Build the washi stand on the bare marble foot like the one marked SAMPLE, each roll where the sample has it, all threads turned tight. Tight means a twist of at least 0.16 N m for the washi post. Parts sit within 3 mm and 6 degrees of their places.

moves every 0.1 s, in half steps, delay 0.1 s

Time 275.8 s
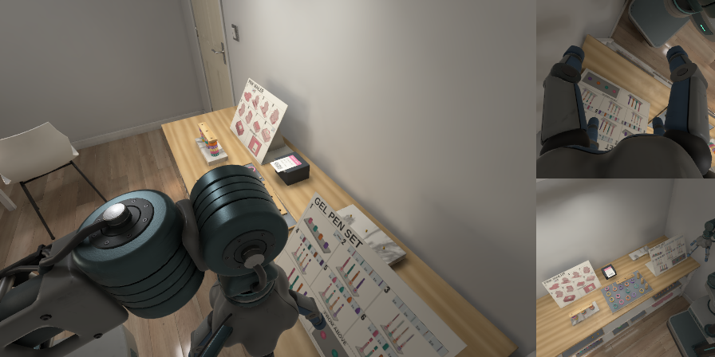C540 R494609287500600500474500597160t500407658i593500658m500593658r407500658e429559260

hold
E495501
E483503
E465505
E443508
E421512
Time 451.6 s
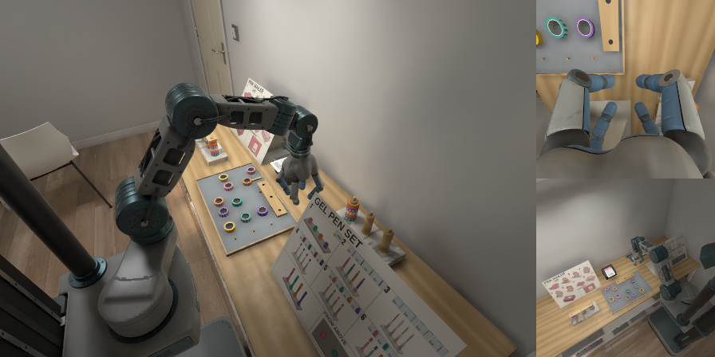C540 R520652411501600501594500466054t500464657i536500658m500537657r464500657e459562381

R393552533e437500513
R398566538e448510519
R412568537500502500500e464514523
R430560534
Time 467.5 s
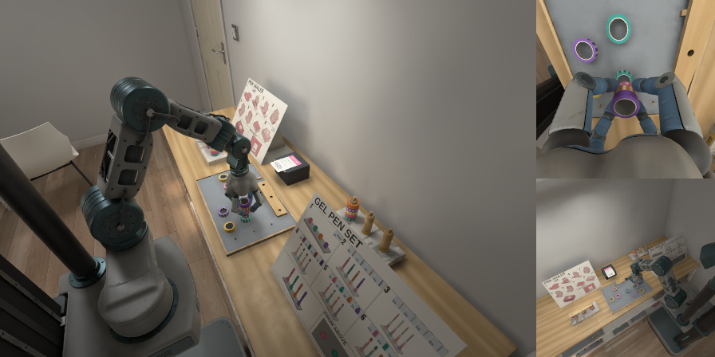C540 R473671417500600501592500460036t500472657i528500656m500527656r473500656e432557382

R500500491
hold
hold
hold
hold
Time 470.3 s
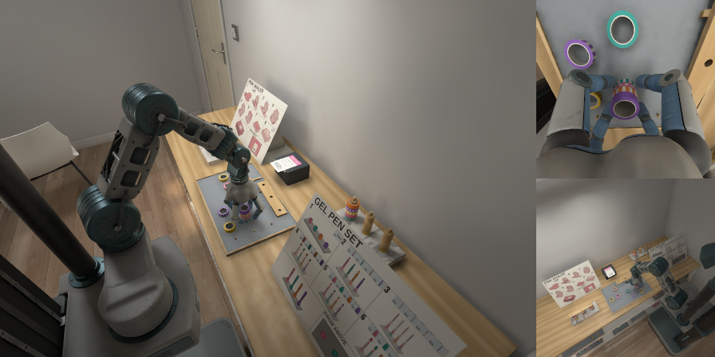C540 R472681417500600500593500464053t500464658i536500657m500537657r463500658e435562385

R498516499t500506500i494500500m500494500r506500500
R500510500t500502500i498500500m500498500r502500500
Rt500505498i493500498m500493498r507500498
Rt500505500i495500500m500495500r505500500
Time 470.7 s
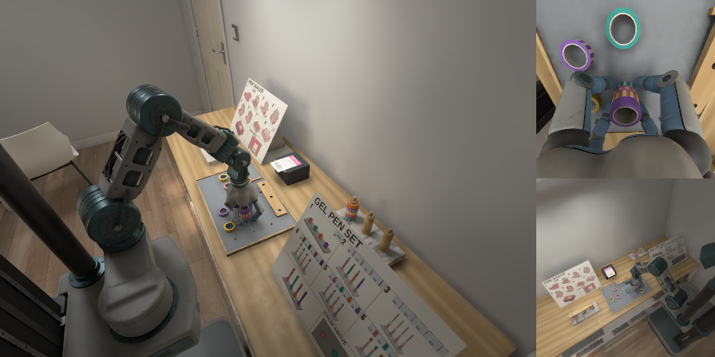C540 R471684417500600500593500464047t500467658i533500657m500533657r467500658e436563387

Rt500504500
Rt500503501m500497501r503500501
Rt500503500i496500500m500496500r504500500
Rt500502499i497500499m500496499r504500499
Rt500505498i492500497m500492497r508500497
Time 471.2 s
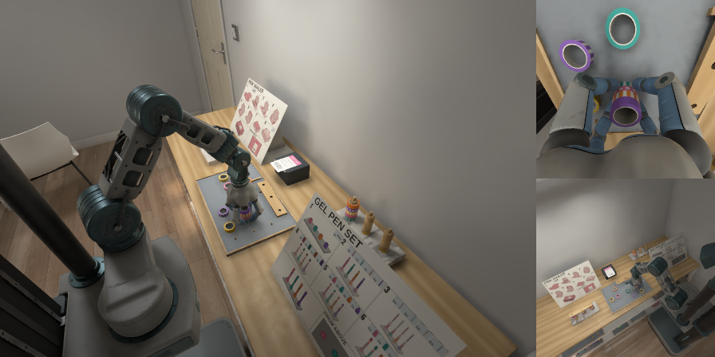C540 R471684417500600500593500464037t500472658i529500657m500529658r472500658e436563387

Rt500506497i490500496m500490495r510500495
R500496500
R500488500m500491496r509500496
R498470496
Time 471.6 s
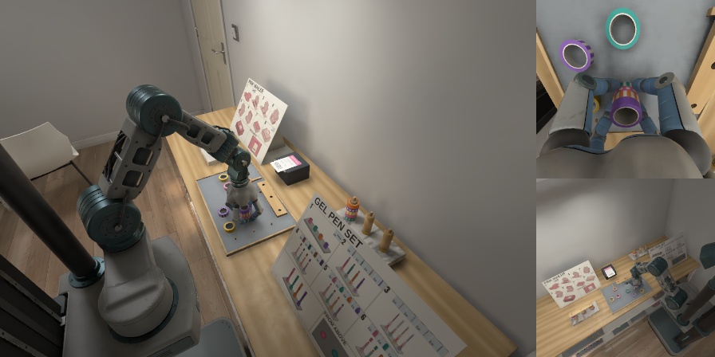C540 R471683417500600500593500464035t500473657i528500657m500527657r473500657e436563386

R494448490500498500500r508500497
R482442476500496500500
R467454458500496500500
R457472446500494500500
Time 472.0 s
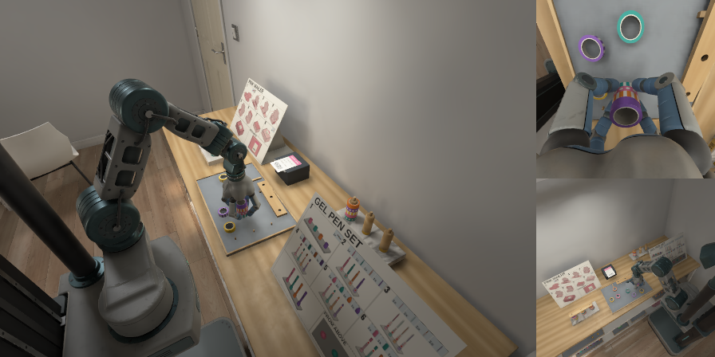C540 R469674414500600500594500466035t500473657i528500657m500527657r473500657e431558382

R453488441499494502500
R462498450499496502500
R476500470
R489500487500498500500
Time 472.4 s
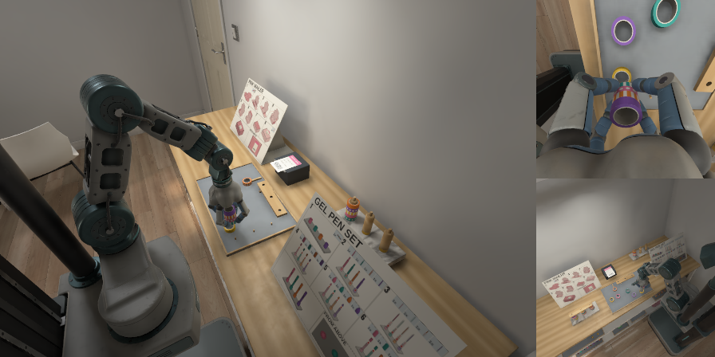C540 R460671403500600500595500469035t500473657i528500657m500527657r473500657e423553373

hold
R499500497
hold
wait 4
R497504505500498500500
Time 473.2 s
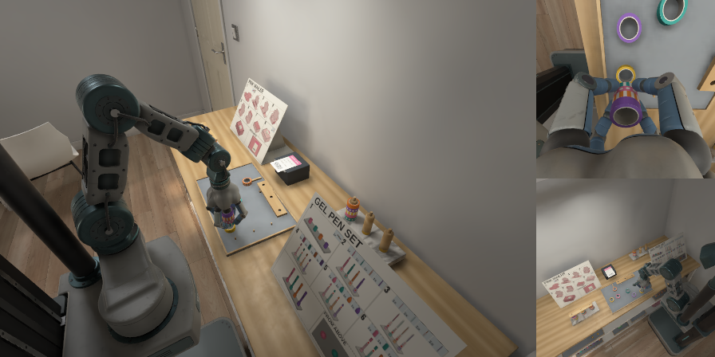C540 R459671402500600500595500469035t500473657i528500657m500527657r473500657e422552372

R496508511500496500500
R493514517500494500500
R490520517500492500500
R493528512
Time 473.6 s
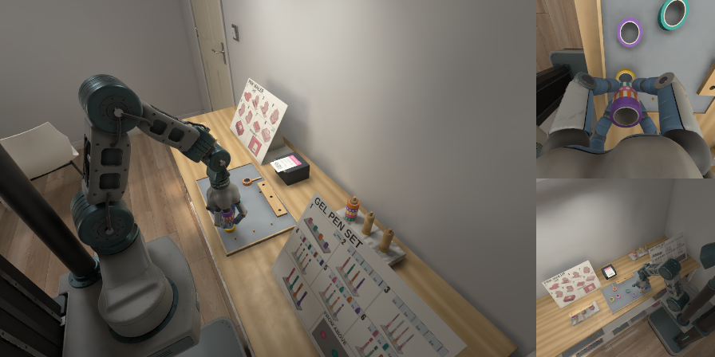C540 R459673404500600500596500472035t500473657i528500657m500527657r473500657e422553374

R497532505500498500500
R500528500
R500520500t500504499i493500497m501493498r506500498
Rt500501499i498500499m500498499r502500499
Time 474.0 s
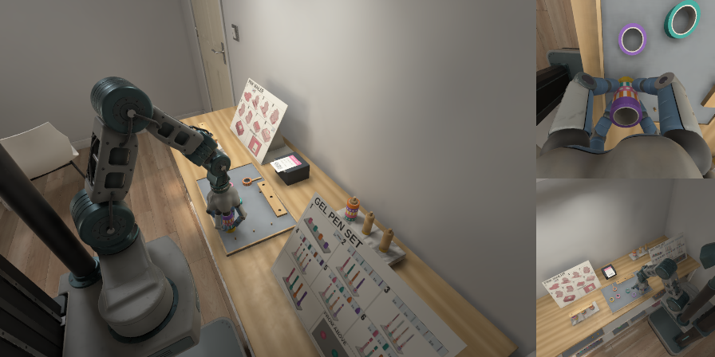C540 R458679406500600500597500474035t500473657i528500657m500527657r473500657e425556377

Rt500499500i501500500m500501500r499500500
Rt500497500i503500500m500503500r497500500
Rt500495500i505500500m500505500r495500500
Rt500492500i508500500m500507500r493500500
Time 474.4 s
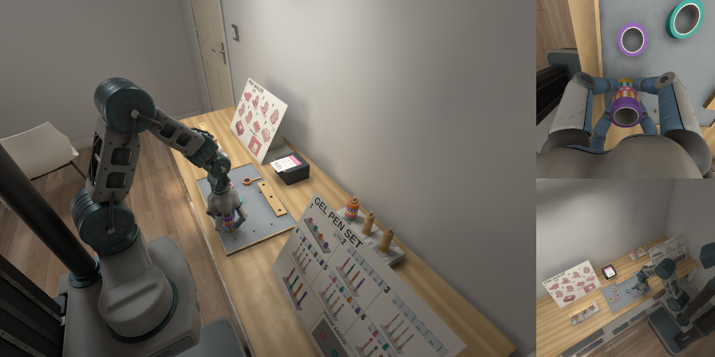C540 R458680406500600500597500474038t500472657i529500657m500529657r472500657e426556378

Rt500494500i506500500
hold
hold
hold
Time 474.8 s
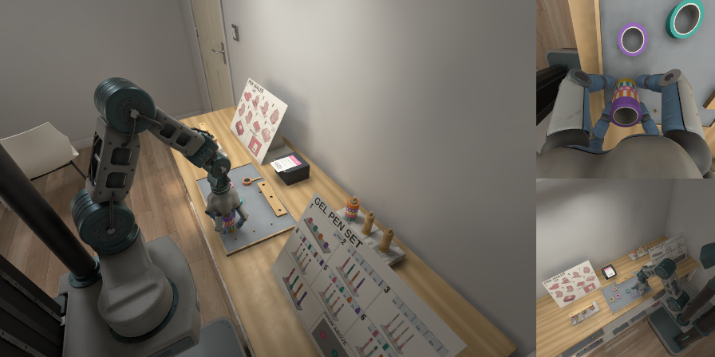C540 R458680406500600500597500474053t500464657i536500657m500536657r464500657e426556378

R500502500
R500508500
R500514500e502512504
R500518500
R500516500t500504500i495500500m500495500r505500500
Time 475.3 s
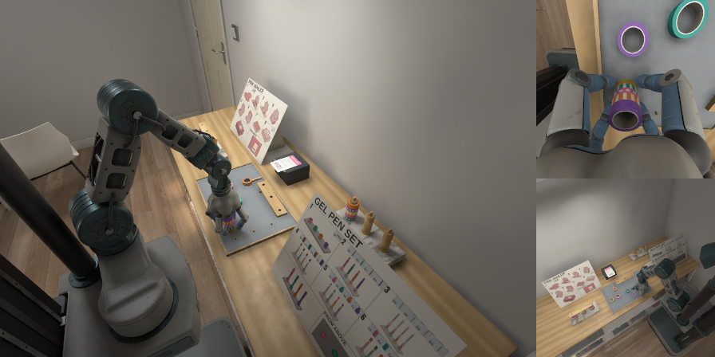C540 R458682406500600500597500474053t500464657i536500657m500536657r464500657e427557379

Rt500510500i489500500m500489500r510500500
Rt500505500i495500500m500496500r504500500
Ri495500499m500495499r505500499
Rt500505498i491500496m500491496r510500496
